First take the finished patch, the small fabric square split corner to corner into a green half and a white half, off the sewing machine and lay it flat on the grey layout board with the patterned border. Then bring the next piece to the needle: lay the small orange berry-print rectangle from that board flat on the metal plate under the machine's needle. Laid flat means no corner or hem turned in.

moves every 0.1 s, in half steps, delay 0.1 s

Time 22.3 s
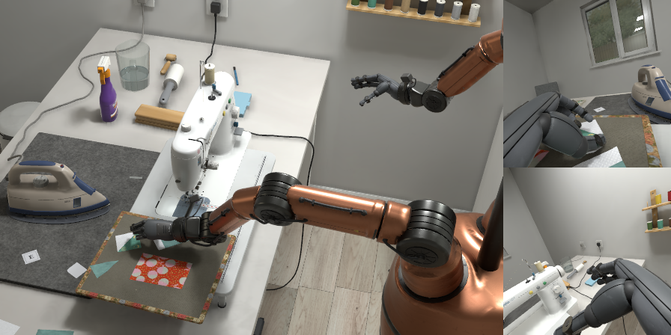C540 R585788673408537489487496599081t513490603i518589604m503590605r489590602e668715624 L443855603439564547579544543014t513479604i513442605m505464562r492466555e529781558

L528472511
L530456498t500499500
L535450483498502501500
L534466450496508501500
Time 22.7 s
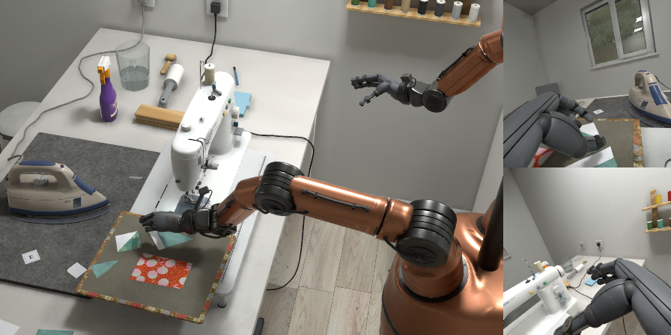C540 R585788673408537489487496599081t513490603i518589604m503590605r489590602e668715624 L449848604439564547579544543014t513479604i513442605m505464562r492466555e530770556

L527490418492514499500
L526502401492514499500
L528506397492514499500
L526506398492514499500
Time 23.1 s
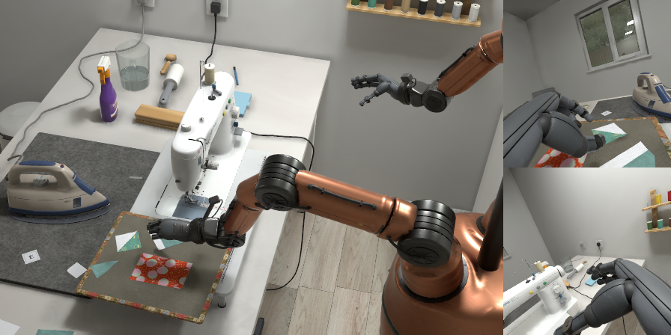C540 R585788673408537489487496599081t513490603i518589604m503590605r489590602e668715624 L456845587443567548582546533013t513479604i513442605m505464562r492466555e529761543

L526504401493514498500
L524504411494512500500
L520504425494510500500
L516502442496508501500
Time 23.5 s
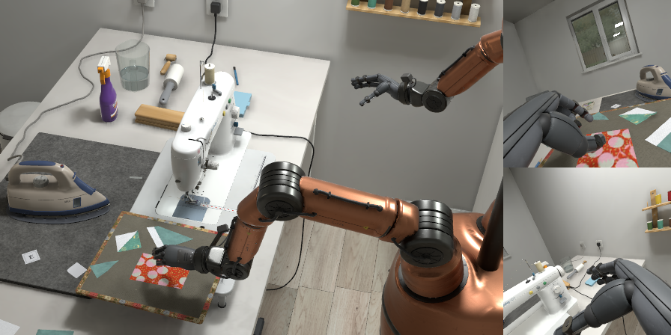C540 R585788673408537489487496599081t513490603i518589604m503590605r489590602e668715624 L462846566448570550585547523013t513479604i513442605m505464562r492466555e529757532

L512502458497506500500
L506500476
hold
hold
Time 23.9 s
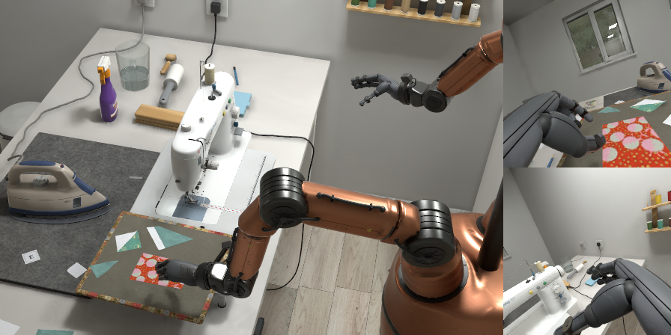C540 R585788673408537489487496599081t513490603i518589604m503590605r489590602e668715624 L464847559450571550586547519013t513479604i513442605m505464562r492466555e529756528

hold
L500500500t503499501i500497501m500500501
Lt523488498i500482500m499500512r500501506
Lt540471487i501458492m497475538r499493528
Lt539456473i505450482m496431537r496459545
